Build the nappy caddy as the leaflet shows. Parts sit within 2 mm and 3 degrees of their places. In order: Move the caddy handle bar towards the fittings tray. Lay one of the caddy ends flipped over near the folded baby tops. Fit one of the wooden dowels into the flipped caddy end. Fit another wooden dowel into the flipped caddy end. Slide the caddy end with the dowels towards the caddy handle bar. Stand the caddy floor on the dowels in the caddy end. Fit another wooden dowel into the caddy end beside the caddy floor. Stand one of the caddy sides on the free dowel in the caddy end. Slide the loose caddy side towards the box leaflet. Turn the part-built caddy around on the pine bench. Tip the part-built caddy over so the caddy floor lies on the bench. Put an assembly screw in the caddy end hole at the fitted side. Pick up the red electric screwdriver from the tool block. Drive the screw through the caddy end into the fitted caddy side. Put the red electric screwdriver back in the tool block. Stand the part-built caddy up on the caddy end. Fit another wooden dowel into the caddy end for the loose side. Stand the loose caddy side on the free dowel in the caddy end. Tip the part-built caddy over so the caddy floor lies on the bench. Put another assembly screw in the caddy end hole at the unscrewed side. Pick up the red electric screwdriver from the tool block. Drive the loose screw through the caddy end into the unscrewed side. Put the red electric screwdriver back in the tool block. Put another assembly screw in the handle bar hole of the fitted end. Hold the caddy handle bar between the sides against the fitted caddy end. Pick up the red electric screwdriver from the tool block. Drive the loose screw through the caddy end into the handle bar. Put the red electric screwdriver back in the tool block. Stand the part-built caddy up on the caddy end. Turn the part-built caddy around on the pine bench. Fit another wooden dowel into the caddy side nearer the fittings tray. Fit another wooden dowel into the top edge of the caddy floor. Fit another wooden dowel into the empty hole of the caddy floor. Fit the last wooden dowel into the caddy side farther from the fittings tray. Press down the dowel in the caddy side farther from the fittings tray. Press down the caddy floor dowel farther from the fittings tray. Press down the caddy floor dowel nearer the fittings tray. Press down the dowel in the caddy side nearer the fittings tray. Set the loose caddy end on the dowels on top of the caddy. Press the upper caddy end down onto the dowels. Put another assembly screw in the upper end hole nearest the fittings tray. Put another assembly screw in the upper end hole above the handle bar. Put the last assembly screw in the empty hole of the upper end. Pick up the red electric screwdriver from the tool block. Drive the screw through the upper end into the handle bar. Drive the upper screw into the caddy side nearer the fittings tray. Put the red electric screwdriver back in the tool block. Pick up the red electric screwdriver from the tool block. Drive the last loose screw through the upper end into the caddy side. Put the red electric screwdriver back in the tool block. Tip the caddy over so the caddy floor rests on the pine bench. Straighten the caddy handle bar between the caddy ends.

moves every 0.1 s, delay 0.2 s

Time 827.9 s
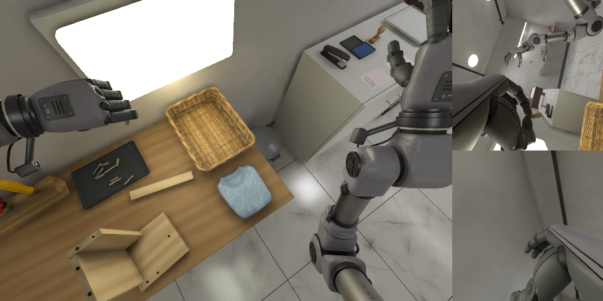C566 R569550322507501600486401502068t514505624i524588626m505588625r486588621l463589609e564645236 L449578307538565566409538516000t515463608i521447609m505456565r488459558l473461553e368605234 E500566

L497439506527497503500
L494438507527496502500
L492438507527494502500
L490439506526492501500
L487440505524491499500
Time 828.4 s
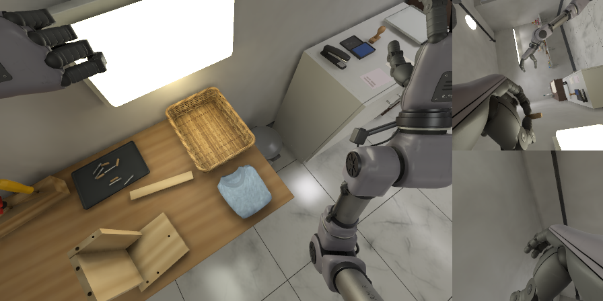C566 R569550322507501600486401502068t514505624i524588626m505588625r486588621l463589609e564645236 L447544311533527590406521528000t515463608i521447609m505456565r488459558l473461553e373600248 E500566

L484442505522489498500
L481442507520487496500
L480447510516485492500
L478455515511484488500
L480474522503484484500
